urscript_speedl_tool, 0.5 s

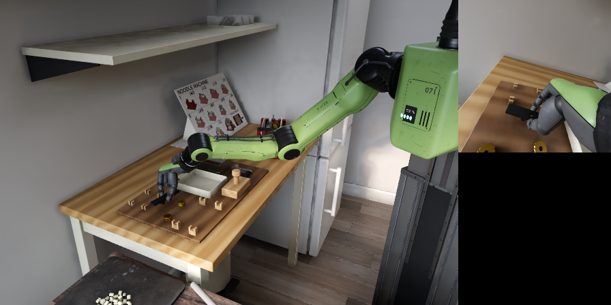R -207 604 998, -18 97 -18, -70 0 71, 5, tips 15 32 124, 18 60 126, 7 44 65, -10 41 58. Base. Camera 1467, 0 41 91, 100 0 0

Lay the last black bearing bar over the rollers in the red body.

speedl(in_tool([-0.008, 0.073, -0.199, -0.14, -0.01, 0.45]), a=5)
rq_move(255)
set_thumb([0.003, 0.000, 0.000])
set_index([0.000, 0.000, 0.000])
set_middle([0.000, 0.001, -0.002])
set_ring([0.000, 0.002, -0.002])
set_base([0.000, 0.000, 0.000])
